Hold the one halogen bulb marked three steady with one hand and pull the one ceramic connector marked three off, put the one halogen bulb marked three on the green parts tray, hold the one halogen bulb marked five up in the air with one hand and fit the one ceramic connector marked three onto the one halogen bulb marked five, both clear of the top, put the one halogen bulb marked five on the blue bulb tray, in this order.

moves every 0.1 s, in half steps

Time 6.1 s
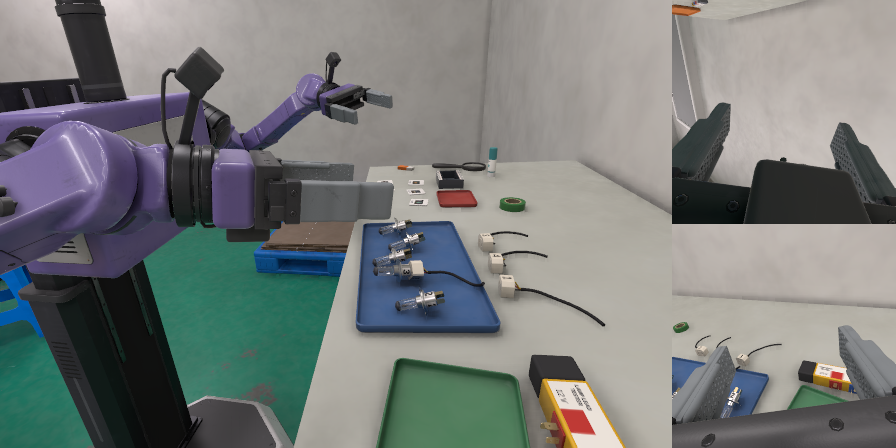C523 R506527333596516524525493403094e379539286 L520525463561515423579481559094e423557543

R500500500500500500484 L500500500500500500490
R502504507499500502500 L505500498501500498500
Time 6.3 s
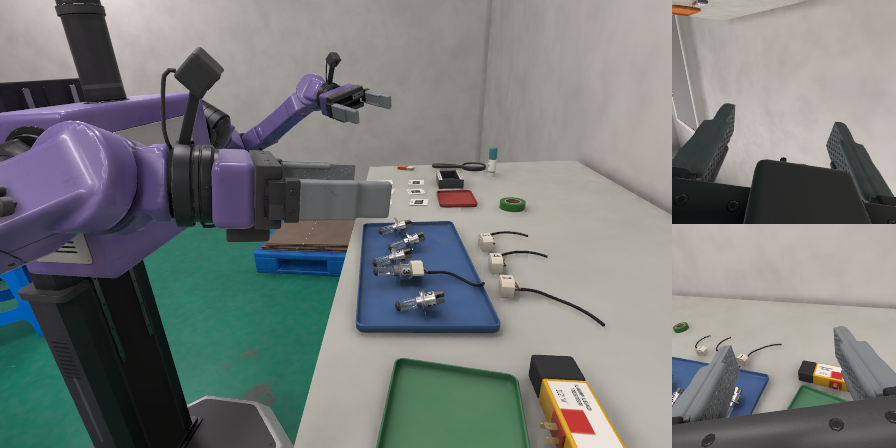C523 R506528333596516524525493403078e379539286 L520525463561515423579481559084e423557543

R507510517500500506475 L510502495504498495487
R517524538501498515500 L523504489511498487500
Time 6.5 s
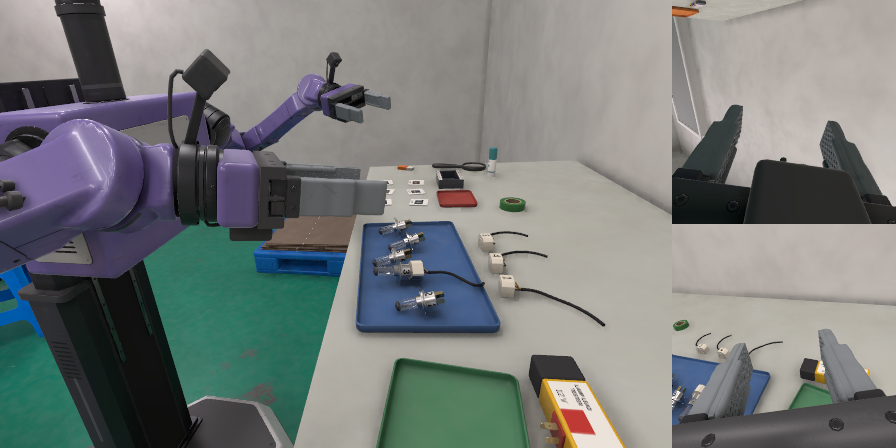C523 R506528334595518524525493403061e380537286 L521525462562515423578479559073e424556543

R526538560500496525483 L538506483518496479489
R531552581500498532500 L548508477522496474500
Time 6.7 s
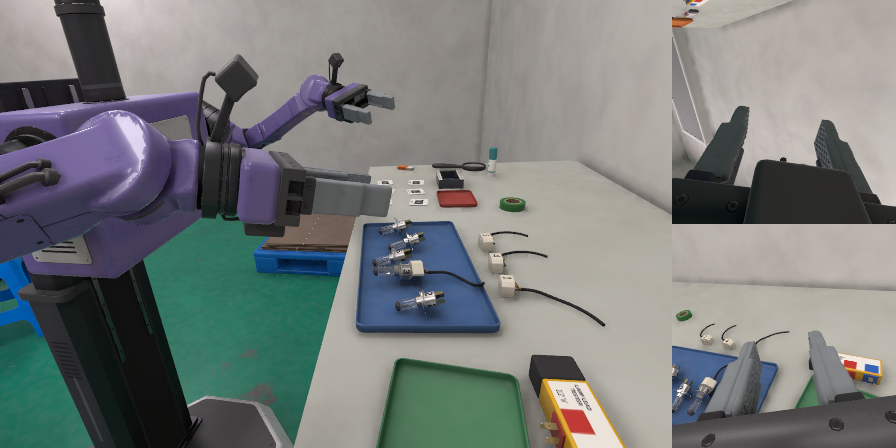C523 R508531339594524525527496404044e385530284 L524526460564515424576471558063e426554544

R531560593501498534484 L554508472525496471490
R527564598501500534500 L551508463525498466500
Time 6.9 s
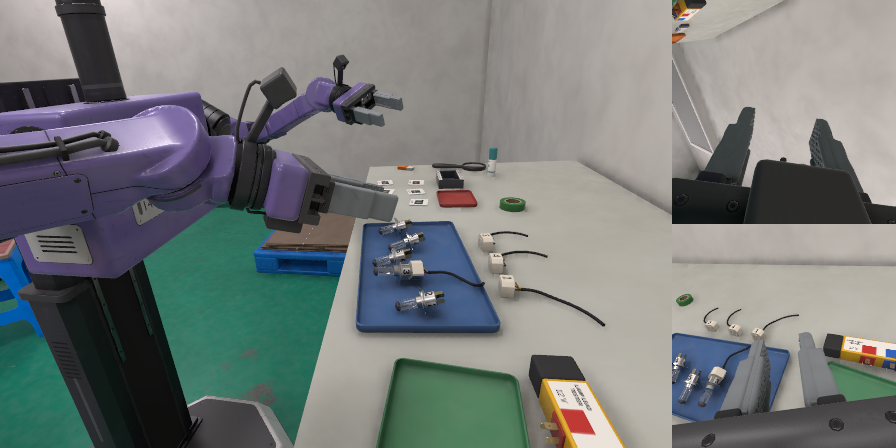C523 R511537348590535526528499404028e394516284 L529526458566515426572460556053e431549546

R520566600501500532500 L546508455523502464500
R514568600500502530500 L538508446520508462500
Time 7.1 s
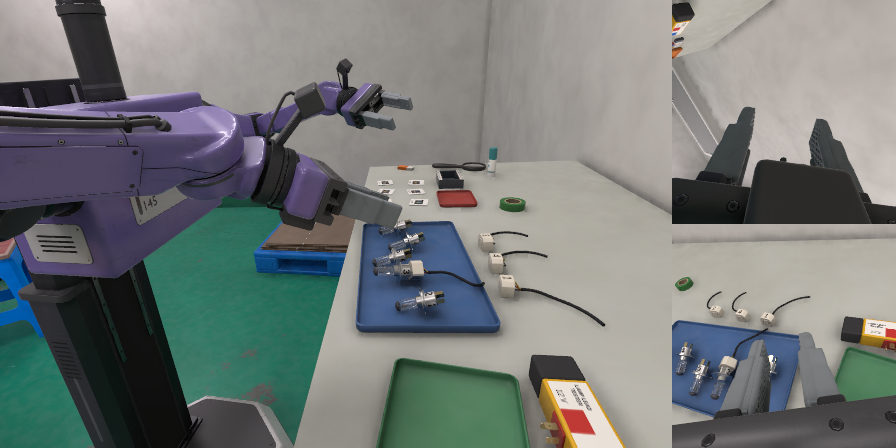C523 R514545360585546525527503404028e405506288 L534527452567513427566444551053e435542546

R509568601500502530500 L534508440517512464500
R505568599500504530500 L528508433515514463500
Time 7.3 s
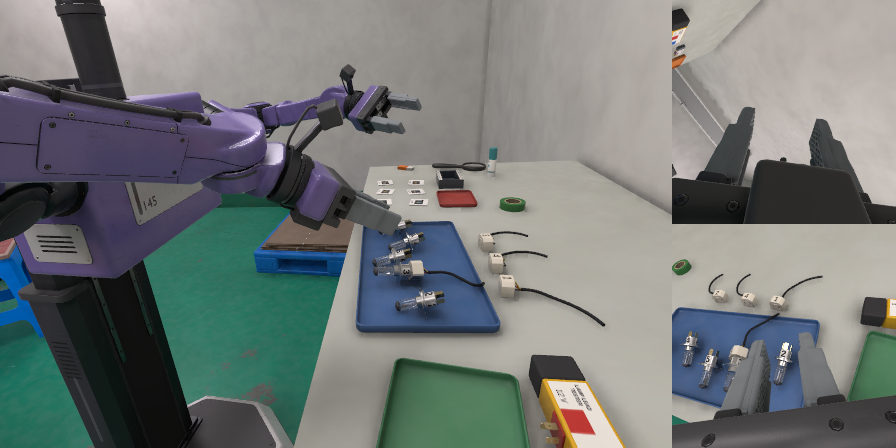C523 R515551369580554525526505404028e416499293 L538528446565509425560434545053e441535546

R499570599503506529500 L521510429513518464500
R496572596501510528500 L513512426508520465500
